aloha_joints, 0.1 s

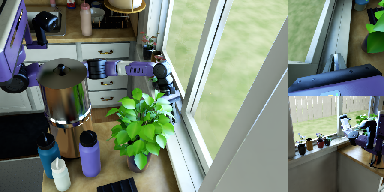R joints -12 85 61 50 94 82 -145, 1034 -229 56, 19 -50 -85, -94 -35 0, 15. Torso joints 396. Camera 659 -981 982, 20 70 -69, 98 -19 9
[-0.213, 1.483, 1.071, 0.869, 1.647, 1.426, -2.525, 0.14, 0.396]

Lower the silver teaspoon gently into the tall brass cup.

[-0.279, 1.473, 1.063, 0.974, 1.654, 1.414, -2.569, 0.07, 0.396]
